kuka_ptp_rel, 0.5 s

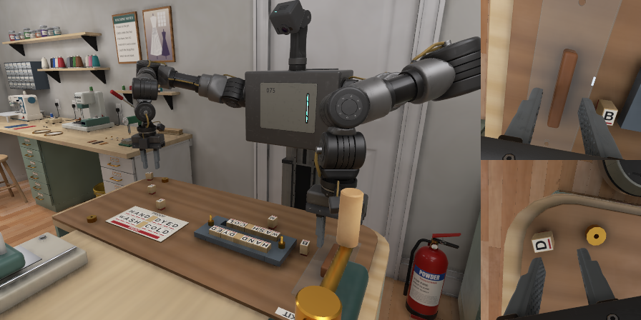R joints 123 66 -128 124 -77 7 119, 398 -436 75, 0 1 -100, -43 90 1, 36. L joints 109 36 -118 98 -71 13 -29, 545 304 67, 0 0 -100, 2 -100 0, 40. Torso joints 721. Base. Camera 1103 445 433, -79 -53 -30, -55 84 -2

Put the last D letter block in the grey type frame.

R: PTP_REL {A1 -0.40, A2 2.78, A3 -0.59, A4 -1.27, A5 -0.60, A6 -1.11, A7 -1.57}
L: PTP_REL {A1 0.06, A2 0.00, A3 0.04, A4 0.20, A5 -0.04, A6 -0.05, A7 0.18}
